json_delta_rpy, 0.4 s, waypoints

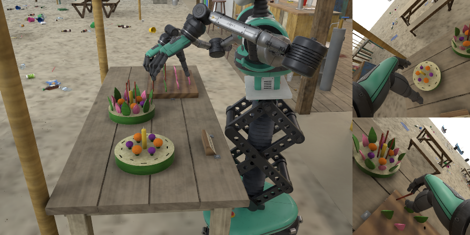R 543 -120 119, 0 0 -100, 88 47 0, 24, tips 14 28 124, 24 67 126, 7 66 125, -10 40 66, -21 39 60. L 349 400 281, -1 0 -100, -94 -34 0, 96, tips 15 12 123, 21 -106 124, 4 -106 125, -13 -107 122, -28 -104 102. Base. Camera 161 1362 612, 15 -88 -45, -98 -17 0

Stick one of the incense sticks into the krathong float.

{"right": {"position": {"x": 0.2, "y": 0.1, "z": -2.3}, "rotation": {"roll": 0.0, "pitch": -0.1, "yaw": 0.0}, "grip": 0.17, "thumb": {"thumb_x": 1.0, "thumb_y": 4.0, "thumb_z": 0.0}, "index": {"index_x": 0.0, "index_y": -6.0, "index_z": 0.0}, "middle": {"middle_x": 0.0, "middle_y": -5.0, "middle_z": 0.0}, "ring": {"ring_x": 0.0, "ring_y": 0.1, "ring_z": -0.2}, "little": {"little_x": 0.2, "little_y": 0.0, "little_z": 0.0}}, "left": {"position": {"x": 0.0, "y": 0.1, "z": 0.0}}, "base": {"forward": 0.0, "left": -0.1, "turn_left": 0.0}}
